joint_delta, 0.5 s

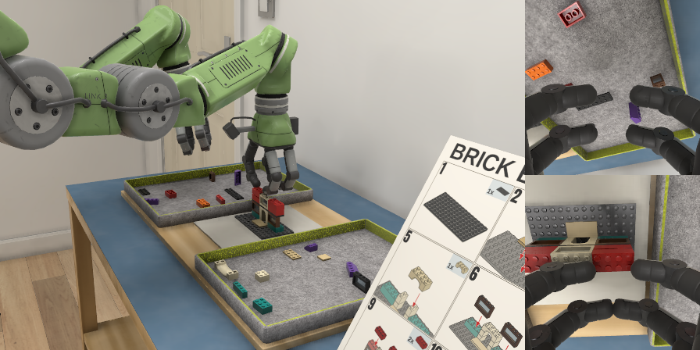R joints -25 28 41 35 48 -131 -17, 587 33 67, 1 0 -100, 0 100 0, 26, tips 18 -20 130, 18 22 131, -18 7 131, -18 -7 131. L joints 9 -15 67 69 64 -142 -64, 523 230 101, 22 -11 -97, 42 91 -1, 24, tips 19 20 131, 18 -20 130, -18 -20 130, -18 20 130. Torso joints 666. Base. Camera 113 -865 425, 43 85 -31, 89 -45 1

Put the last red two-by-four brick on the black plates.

R500499499501499502499522t500487502i500509500m500518500r500482500 L500500500500500500500499t500499500i500500500m500501500r500500500 B500500500
